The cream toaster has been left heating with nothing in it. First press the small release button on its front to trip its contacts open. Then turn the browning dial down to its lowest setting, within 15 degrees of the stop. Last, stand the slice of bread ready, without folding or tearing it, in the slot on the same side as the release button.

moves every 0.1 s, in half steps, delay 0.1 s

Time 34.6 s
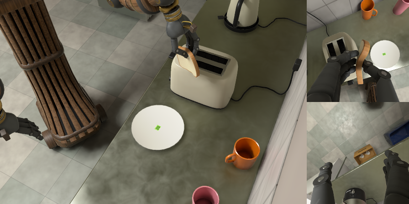C554 R381725377500600500585500553126t500425645i523574647m500574647r477574647e338695446 L527711460533592478424512436004t500512645i523493646m500491647r477491646e458698531

L563500558500466516500
L563506566500468516500
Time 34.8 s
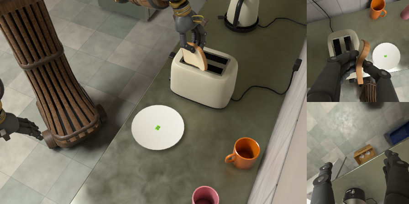C554 R381725377500600500585500553126t500425645i523574647m500574647r477574647e338695446 L532710464530593480431507428004t500512645i523493646m500491647r477491646e463694533

L560512568501470514500
L553516567502474513500
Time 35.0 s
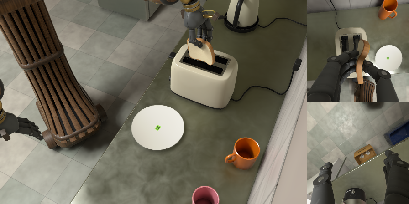C554 R381725377500600500585500553126t500425645i523574647m500574647r477574647e338695446 L540712473525595485442502419004t500512645i523493646m500491647r477491646e467690536

L538512550502480508500
L523508532500488504500
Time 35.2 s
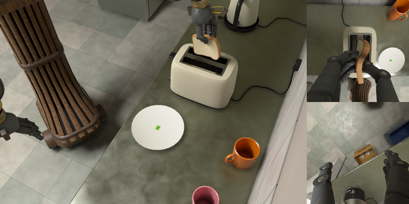C554 R381725377500600500585500553126t500425645i523574647m500574647r477574647e338695446 L546714480522597488450501413004t500512645i523493646m500491647r477491646e471687539

L508502514
hold
